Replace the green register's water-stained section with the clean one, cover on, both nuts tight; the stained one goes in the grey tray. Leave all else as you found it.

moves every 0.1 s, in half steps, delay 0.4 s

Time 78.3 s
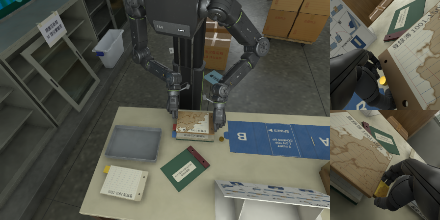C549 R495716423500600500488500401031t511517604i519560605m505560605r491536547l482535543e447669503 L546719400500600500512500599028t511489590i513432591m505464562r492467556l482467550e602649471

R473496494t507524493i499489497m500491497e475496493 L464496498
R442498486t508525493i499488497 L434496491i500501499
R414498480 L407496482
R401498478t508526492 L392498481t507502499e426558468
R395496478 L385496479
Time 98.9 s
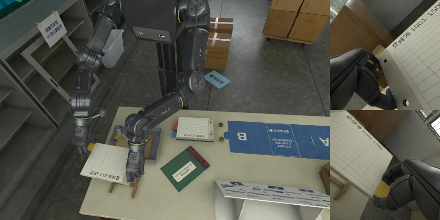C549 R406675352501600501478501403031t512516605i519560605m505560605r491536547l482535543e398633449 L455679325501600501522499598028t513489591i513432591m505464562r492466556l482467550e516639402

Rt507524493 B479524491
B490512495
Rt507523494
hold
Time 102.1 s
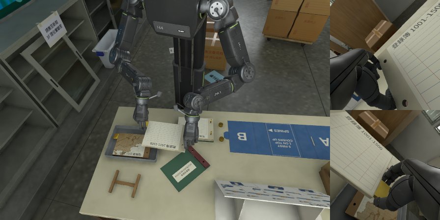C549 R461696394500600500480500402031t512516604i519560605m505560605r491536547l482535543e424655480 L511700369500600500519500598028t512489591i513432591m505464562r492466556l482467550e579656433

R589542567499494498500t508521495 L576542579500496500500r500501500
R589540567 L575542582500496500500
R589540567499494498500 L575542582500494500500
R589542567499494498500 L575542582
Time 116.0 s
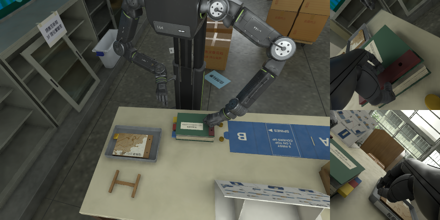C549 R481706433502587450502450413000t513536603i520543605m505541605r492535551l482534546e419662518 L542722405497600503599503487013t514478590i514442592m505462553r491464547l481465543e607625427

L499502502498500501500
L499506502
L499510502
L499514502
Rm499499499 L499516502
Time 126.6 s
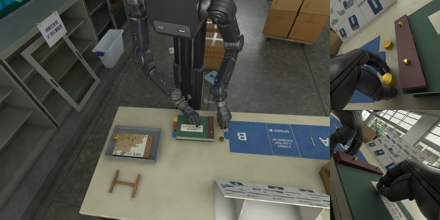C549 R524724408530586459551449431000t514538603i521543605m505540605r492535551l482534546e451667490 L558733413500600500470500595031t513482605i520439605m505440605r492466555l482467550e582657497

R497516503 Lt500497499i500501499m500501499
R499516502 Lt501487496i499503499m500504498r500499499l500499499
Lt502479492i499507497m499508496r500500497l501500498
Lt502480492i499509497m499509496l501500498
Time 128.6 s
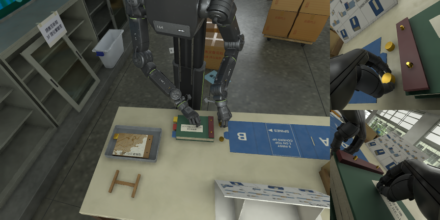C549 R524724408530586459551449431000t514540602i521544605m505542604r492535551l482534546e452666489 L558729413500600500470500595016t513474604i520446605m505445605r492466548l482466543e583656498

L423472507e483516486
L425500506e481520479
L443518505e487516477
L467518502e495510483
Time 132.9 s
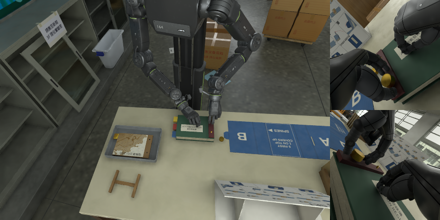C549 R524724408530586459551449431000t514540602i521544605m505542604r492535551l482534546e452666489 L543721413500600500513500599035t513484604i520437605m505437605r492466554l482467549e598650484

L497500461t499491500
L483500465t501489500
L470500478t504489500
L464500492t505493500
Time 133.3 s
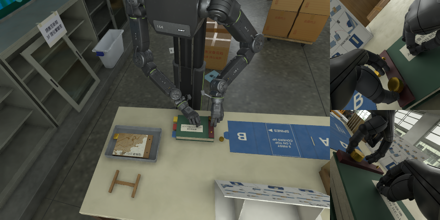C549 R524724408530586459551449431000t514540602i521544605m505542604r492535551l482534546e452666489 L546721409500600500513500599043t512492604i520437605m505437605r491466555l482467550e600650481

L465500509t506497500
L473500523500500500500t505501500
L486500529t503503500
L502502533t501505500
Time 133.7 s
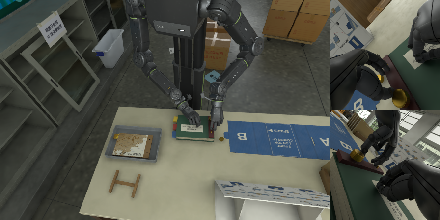C549 R524724408530586459551449431000t514540602i521544605m505542604r492535551l482534546e452666489 L543721404500600500514500599030t510479604i520437605m505437605r491466555l482467550e598653477

L516502526t499506501
L529502518t497508501
L535502506t495509501
L539502490t492508501
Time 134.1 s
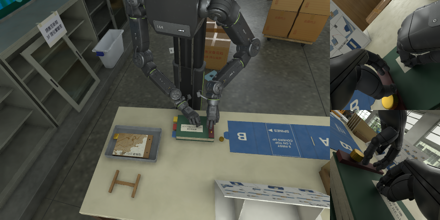C549 R524724408530586459551449431000t514540602i521544605m505542604r492535551l482534546e452666489 L539720408500600500514500599028t517477603i520437605m505437605r491466555l482467550e596654480

L532502476t490504500
L519502465t488498499
L501500462t491492499
L485500465t495490499
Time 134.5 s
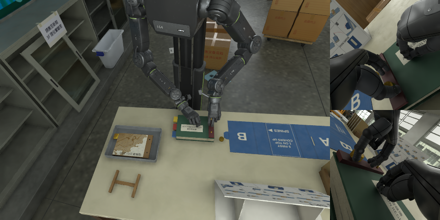C549 R524724408530586459551449431000t514540602i521544605m505542604r492535551l482534546e452666489 L544721411500600500513500599041t520490605i520437605m505437605r491466555l482467550e599651482

L472500477t500489500e486516475
L464500492t504492500
L465500509t506495501
L473500521t508499501
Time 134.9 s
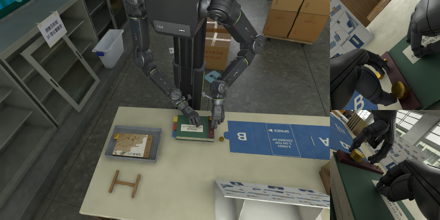C549 R524724408530586459551449431000t514540602i521544605m505542604r492535551l482534546e452666489 L545721406500600500514500599040t505490604i520437605m505437605r491466555l482467550e599651478

L486500529t508503501
L500502534t507507501
L518504530t505509501
L530504522t502511501
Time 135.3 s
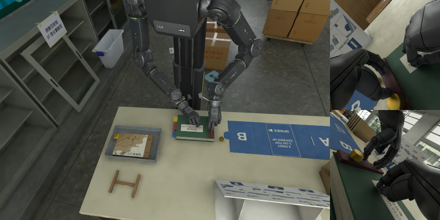C549 R524724408530586459551449431000t514540602i521544605m505542604r492535551l482534546e452666489 L540720405500600500514500599028t508477603i520437605m505437605r491466555l482467550e597653477

L537502505t497512501
L537502491t494510501
L530502476t492506501
L519500467t490499500
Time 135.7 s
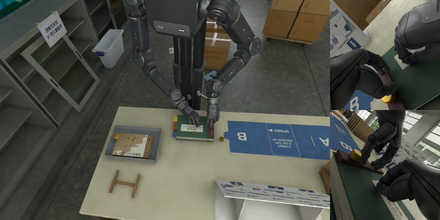C549 R524724408530586459551449431000t514540602i521544605m505542604r492535551l482534546e452666490 L541721410500600500514500599031t520480604i520437605m505437605r491466555l482467550e597652481

L501500462t490493500
L485500465t492488500
L472500477t498486500
L464500490t503486500
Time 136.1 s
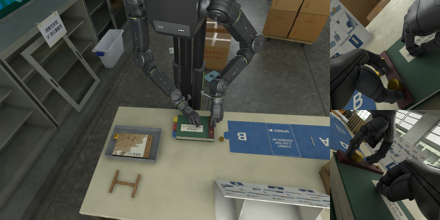C549 R524724408530586459551449431000t514540602i521544605m505542604r492535551l482534546e452666490 L546721408500600500513500599049t516498605i520437605m505437605r491466555l482467550e600650480

L465500509t507491500
L471500521t508496500
L484500530t509501500
L500502534t507504501
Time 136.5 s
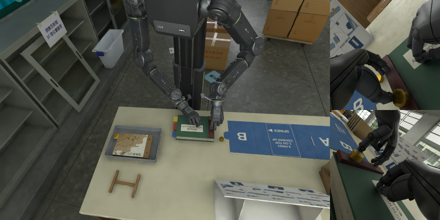C549 R524724408530586459551449431000t514540602i521544605m505542604r492535551l482534546e452666489 L543721404500600500514500599034t504483604i520437605m505437605r491466555l482467550e598652476

L517502528t504507501e518482519
L528502523t500508501e523478514
L526502523t497510501
L521502527t493509501
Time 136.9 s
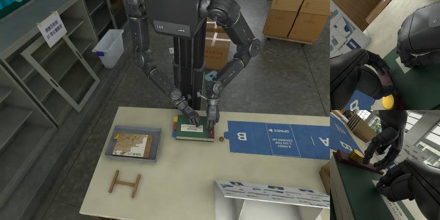C549 R524724408530586459551449431000t514540602i521544605m505542604r492535551l482534546e452666489 L539720408500600500514500599028t515477603i520437605m505437605r491466555l482467550e596654480

L513500521t491506500
L506500513t494502500
L501500504t498499500
Lt500497500
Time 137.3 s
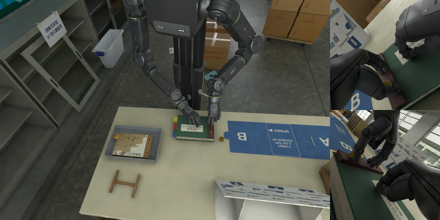C549 R524724408530586459551449431000t514540602i521544605m505542604r492535551l482534546e452666489 L543721413500600500513500599037t517486604i520437605m505437605r491466555l482467550e599650483

hold
hold
L498500486
L499500475
L507502469
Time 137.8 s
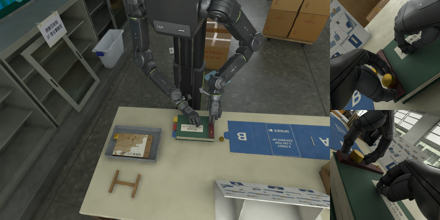C549 R524724408530586459551449431000t514540602i521544605m505542604r492535551l482534546e452666489 L544720414500600500514500599036t512486604i520437605m505437605r491466555l482467550e599649484

L518502469
L519500467
L512500463t499493500
L497500463t500490499
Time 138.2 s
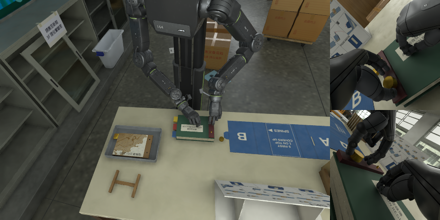C549 R524724408530586459551449431000t514540602i521544605m505542604r492535551l482534546e452666489 L544720412500600500514500599039t513488605i520437605m505437605r491466555l482467550e599650482

L482500468t502489499
L469500480t504490499
L462502493t505493500
L465502509t506498501
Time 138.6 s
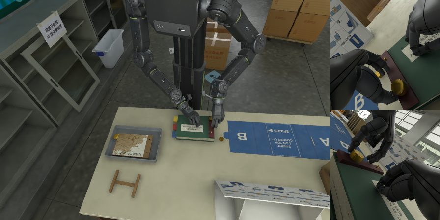C549 R524724408530586459551449431000t514540602i521544605m505542604r492535551l482534546e452666489 L546721407500600500514500599041t509490604i520437605m505437605r491466555l482467550e601650478

L473502521t504501501
L488500529t501504501
L501500531t499505500
L517502528t498506500
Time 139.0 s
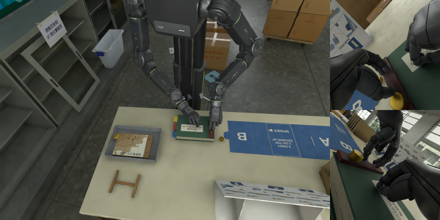C549 R524724408530586459551449431000t514540602i521544605m505542604r492535551l482534546e452666489 L541721405500600500514500599030t513479604i520437605m505437605r491466555l482467550e597653476

L529502518t496507500
L535502506t494508500
L539502490t491507500e529478487
L532500476t489503500e523484474
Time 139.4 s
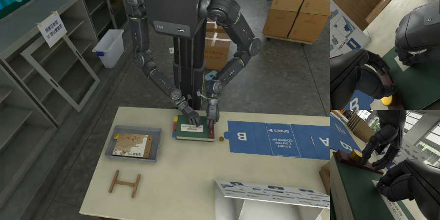C549 R524724408530586459551449431000t514540602i521544605m505542604r492535551l482534546e452666489 L540720409500600500514500599031t517480604i520437605m505437605r491466555l482467550e597653480

L518500463t489496500
L499500461t493492500
L484500467t498492500
L471500480t502493500
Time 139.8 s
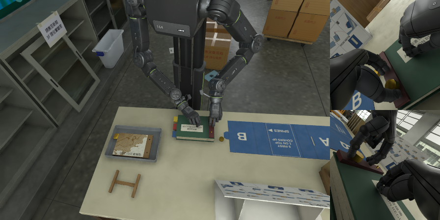C549 R524724408530586459551449431000t514540602i521544605m505543604r492535551l482534546e452666489 L545721410500600500513500599044t516493604i520437605m505437605r491466555l482467550e599650481

L465500494t504495500
L467500508t506498500
L472502523t507500500
L485502532t507503501
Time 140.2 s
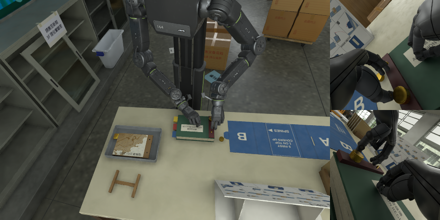C549 R524724408530586459551449431000t514540602i521544605m505542604r492535551l482534546e452666489 L544721405500600500514500599036t505485604i520437605m505437605r491466555l482467550e600651476

L500502535t506506501
L518502530t504509502
L529502520t501510501
L537502504t497510501
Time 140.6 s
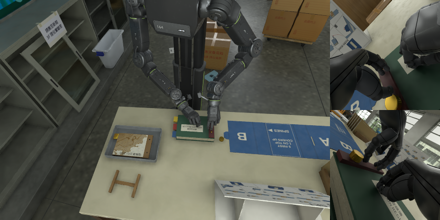C549 R524724408530586459551449431000t514540602i521544605m505542604r492535551l482534546e452666489 L540720407500600500514500599028t511477603i520437605m505437605r491466555l482467550e597653477

L537502491t494508500
L530502476t491504500
L519502467t490499500
L501502462t490493500
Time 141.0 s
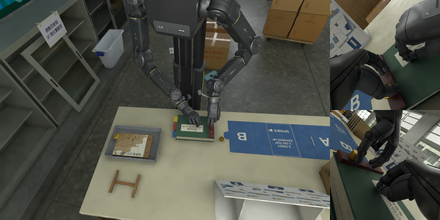C549 R524724408530586459551449431000t514540602i521544605m505543604r492535551l482534546e452666489 L542720411500600500514500599037t521486604i520437605m505437605r491466555l482467550e599651481

L486500467t494488500
L470500478t499486500
L464500490t504487500
L464500507t507492500e483514499
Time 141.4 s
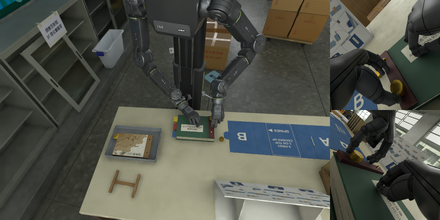C549 R524724408530586459551449431000t514540602i521544605m505542604r492535551l482534546e452666489 L546721407500600500514500599047t510497604i520437605m505437605r491466555l482467550e601650478

L471502521t508497500e488508510
L487502531t507501501e498500520
L502502533t505504501e504492526
Re501500496 L517502528t503506501e514486525
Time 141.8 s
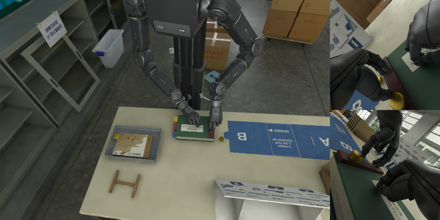C549 R524724408530586459551449431000t514540602i521544605m505542604r492535551l482534546e452666489 L541721405500600500514500599030t507480604i520437605m505437605r491466555l482467550e598653476

L528502523t500508501e519480521
L526502523t496509501e517480522
L520502525t493508500e514482525
L513502521t492505500e508488519
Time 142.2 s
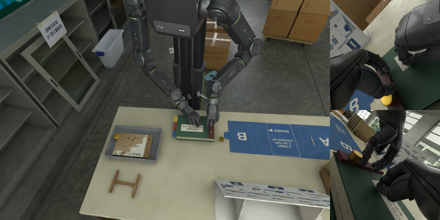C549 R524724408530586459551449431000t514540602i521544605m505542604r492535551l482534546e452666489 L540721410500600500514500599028t518478604i520437605m505437605r491466555l482467550e598652479

Lt495501500e503494511
Lt499498500
hold
hold
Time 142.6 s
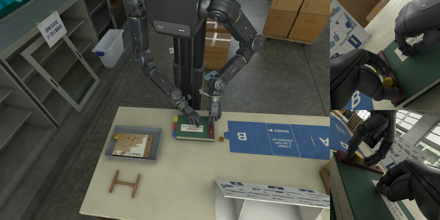C549 R524724408530586459551449431000t514540602i521544605m505542604r492535551l482534546e451666489 L544721414500600500513500599038t513487605i520437605m505437605r491466555l482467550e600649483

L498498486
L499498475
L507498469
L518500469
L519500467
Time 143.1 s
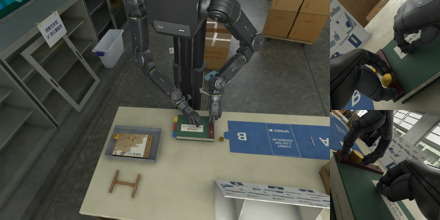C549 R524724408530586459551449431000t514540602i521544605m505542604r492535551l482534546e451666488 L544721414500600500514500599036t512486605i520437605m505437605r491466555l482467550e600649483

L512500463t499493499
L497500461500502500500t499491499
L481500466t501489499
L470500478t504489499
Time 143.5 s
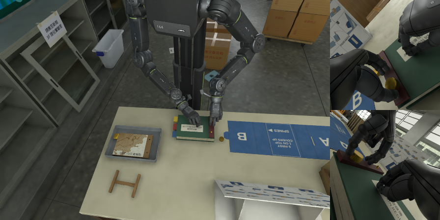C549 R524724408530586459551449431000t514540602i521544605m505542604r492535551l482534546e452666489 L545721410500600500514500599042t513491605i520437605m505437605r491466555l482467550e601649480

L465500494t505493500
L466500510t505497500
L473502523t504500501
L486500529t503503501
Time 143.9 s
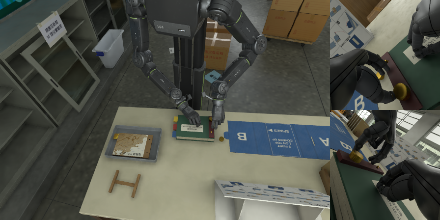C549 R524724408530586459551449431000t514540602i521544605m505542604r492535551l482534546e451666488 L545721405500600500515500599035t509484604i520437605m505437605r491466555l482467550e600651475

L501502531t500505501
L516502526t498506501
L529502518t496507501
L537502504t494508501
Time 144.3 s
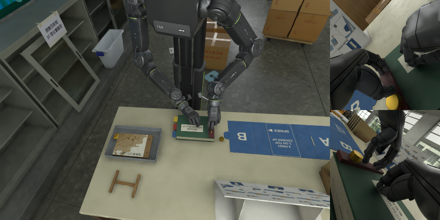C549 R524724408530586459551449431000t514540602i521544605m505542604r492535551l482534546e451666488 L540721407500600500515500599029t515478604i520437605m505437605r491466555l482467550e597653477

L538502488t492508500
L530502474t489503499
L516500464500500500500t489497499
L499500463t493493499
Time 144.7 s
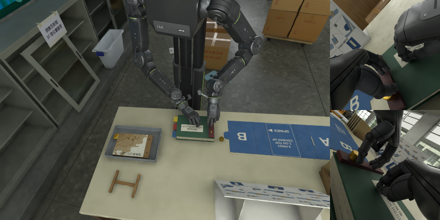C549 R524724408530586459551449431000t514540602i521544605m505542604r492535551l482534546e452666489 L542721411500600500514500599033t520483605i520437605m505437605r491466555l482467550e599651480

L484500467t498492499
L471500480t502493500e485516477
L465500494t504495500
L467500508t507497501
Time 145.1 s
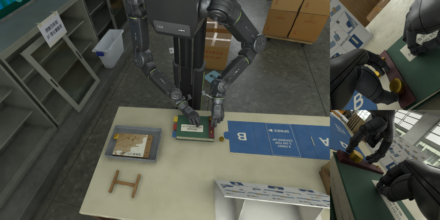C549 R524724408530586459551449431000t514540602i521544605m505542604r492535551l482534546e451666489 L546721408500600500514500599042t508491604i520437605m505437605r491466555l482467550e601650477

L471502521t508500501
L484502530t508504501
L500502535t507507501
L518502530t504508501
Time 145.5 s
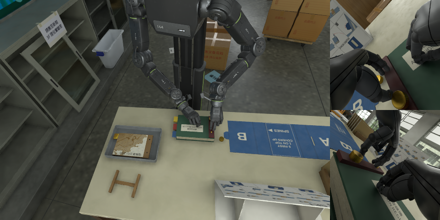C549 R524724408530586459551449431000t514540602i521544605m505542604r492535551l482534546e452666489 L542721405500600500514500599032t505481603i520437605m505437605r491466555l482467550e599652475

L528502523t500509501
L527502525t496509501
L521502527t493508501
L511502522t492504500
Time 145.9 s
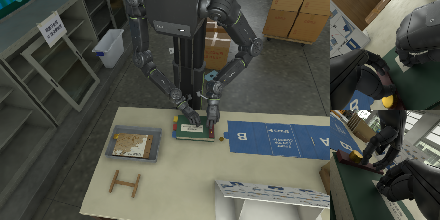C549 R524724408530586459551449431000t514540602i521544605m505542604r492535551l482534546e452666489 L540721409500600500514500599030t517479603i520437605m505437605r491466555l482467550e598652479

Lt497499500
L499500504t499497500
Lt500496500
hold
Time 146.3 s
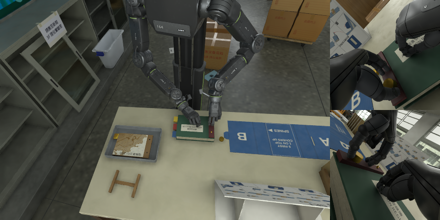C549 R524724408530586459551449431000t514540602i521544605m505542604r492535551l482534546e452666489 L544721413500600500514500599039t514488605i520437605m505437605r491466555l482467550e600649483

hold
Lt500495500i500505501m500505501
Lt500489500i500511501m500510501
L499502498t500495500i500505500m500504500
Lt501490498i499505498m500505498r500500499l500500499
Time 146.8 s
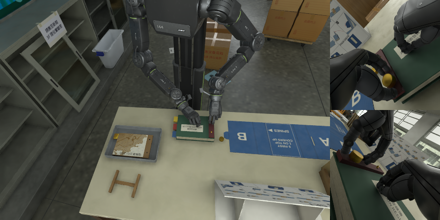C549 R524724408530586459551449431000t514540602i521544605m505542604r492535551l482534546e452666489 L544721415500600500514500599036t513485605i520437605m505437605r491466555l482467550e600649483

Lt502481494i498509497m500509496r500500497l500500498
Lt503472489i498513496m500513495
Lt503472488i498512496m500512495r500500498l501500498
Li498512496m499512495r500500498l501499498
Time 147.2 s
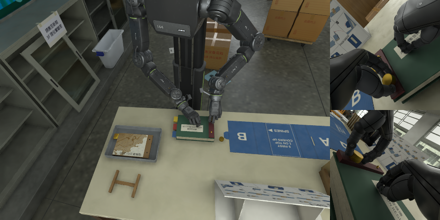C549 R524724408530586459551449431000t514540602i521544605m505542604r492535551l482534546e452666489 L544721415500600500514500599021t513478605i520445605m505444605r492466555l482467550e600649483

L499500498500512500500r500500498
L499500498500532500500r500500498l500500498
L501500498500550500500r500500498l500500498
L501500498500562500500
L499500498502566499500t500473488r500499498l500500498
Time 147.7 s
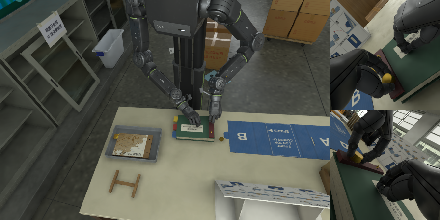C549 R524724408530586459551449431000t514540602i521544605m505542604r492535551l482534546e452666489 L544721415500600500516500599016t513475604i519447605m505446604r492466551l482466547e601649483

L499500498502568499500
L499500498502568499500
L499500498500568500500r500499499l500499499
L498500499500568500500
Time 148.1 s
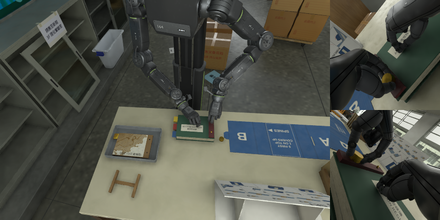C549 R524724408530586459551449431000t514540602i521544605m505542604r492535551l482534546e452666489 L544721415500600500545500589015t515475604i519446605m504447604r492466549l482466544e609641472

L498500499501568502500t498473488r500499499
L498500499502570501500
L499500498502570499500
L503498495502556499500
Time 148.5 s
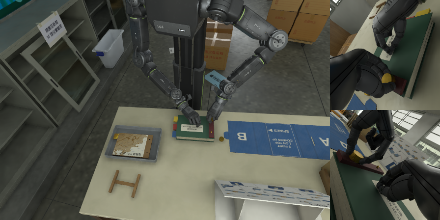C549 R524724408530586459551449431000t514540602i521544605m505542604r492535551l482534546e452666489 L544721415500600500575500566015t515475604i519447605m504447604r492465548l482466543e615632455

L505498494500534500500
L503498495500516500500
Lt496472488m501510496
hold
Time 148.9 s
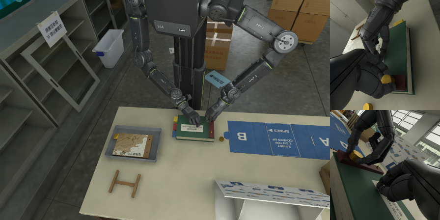C549 R524724408530586459551449431000t514540602i521544605m505542604r492535551l482534546e451666489 L544721415500600500594500534015t515476604i519448605m504448604r492464547l482465543e613622436

hold
L499500498t494473488
L499500498500504500500
L498500499500512500500
